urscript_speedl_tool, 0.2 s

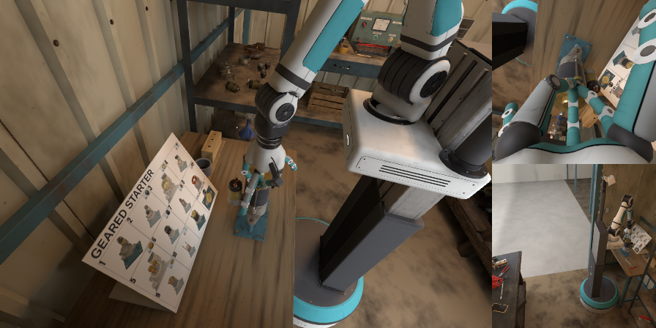R 81 478 418, 0 100 1, -73 0 69, 0, tips 0 -7 145, 111 -36 130, 4 11 143, -4 3 139, -110 -36 130. Camera 1498, 6 70 72, 100 -8 0

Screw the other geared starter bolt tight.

speedl(in_tool([0.003, -0.003, 0.002, 0.00, -0.01, 1.98]), a=5)
rq_move(255)
set_thumb([0.000, 0.000, 0.000])
set_index([0.000, 0.000, 0.000])
set_middle([0.000, 0.000, 0.000])
set_ring([0.000, 0.000, 0.000])
set_little([0.000, 0.000, 0.000])
